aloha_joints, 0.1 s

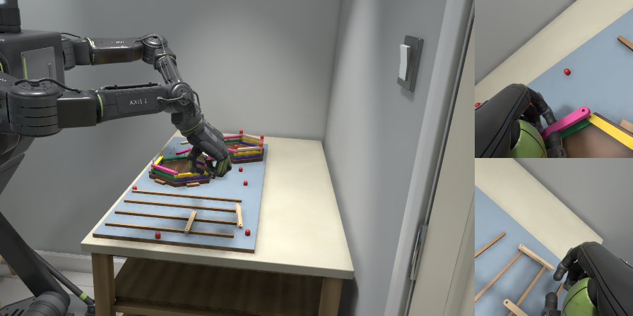R joints 85 36 -87 84 71 -64 43, 593 -136 140, -15 6 -99, 97 18 -13, 9, tips 18 30 106, 18 64 108, 7 44 74, -10 40 66, -22 39 60. L joints 95 41 -117 101 52 -55 82, 544 186 63, -5 -1 -100, -100 -7 5, 2, tips 18 -34 106, 19 -57 108, 6 -44 68, -10 -41 61, -22 -41 55. Torso joints 433. Base. Camera 760 -1135 557, -9 94 -34, 99 11 5
[1.658, 0.716, -2.042, 1.762, 0.903, -0.964, 1.438, 0.02, 0.018, -0.034, 0.106, 0.019, -0.057, 0.108, 0.006, -0.044, 0.068, -0.010, -0.041, 0.061, -0.022, -0.041, 0.055, 1.492, 0.621, -1.525, 1.464, 1.231, -1.116, 0.758, 0.09, 0.018, 0.030, 0.106, 0.018, 0.064, 0.108, 0.007, 0.044, 0.074, -0.010, 0.040, 0.066, -0.022, 0.039, 0.060, 0.433, 0.000, 0.000, 0.000]

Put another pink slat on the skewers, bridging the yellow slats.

[1.632, 0.737, -2.042, 1.800, 0.784, -0.962, 1.512, 0.00, 0.018, -0.036, 0.105, 0.019, -0.055, 0.107, 0.006, -0.044, 0.068, -0.010, -0.041, 0.060, -0.022, -0.041, 0.055, 1.492, 0.621, -1.525, 1.465, 1.231, -1.116, 0.759, 0.09, 0.018, 0.030, 0.106, 0.018, 0.064, 0.108, 0.007, 0.044, 0.074, -0.010, 0.040, 0.066, -0.021, 0.039, 0.060, 0.433, 0.000, 0.000, 0.000]
